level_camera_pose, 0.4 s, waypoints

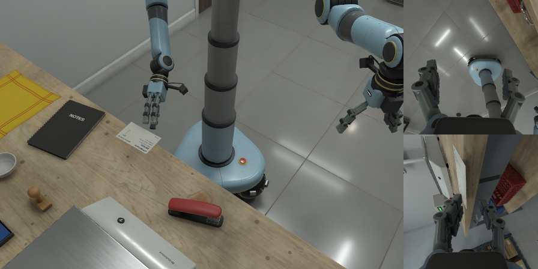R -162 852 771, -11 32 -94, 13 94 31, 32. L 401 639 565, 0 100 0, -99 0 -12, 104. Camera 854, 0 76 65, 100 0 0
R459713443489532406513594531032 L600660391500600500401500488104

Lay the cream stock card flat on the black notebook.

R455713436483533407519593530032
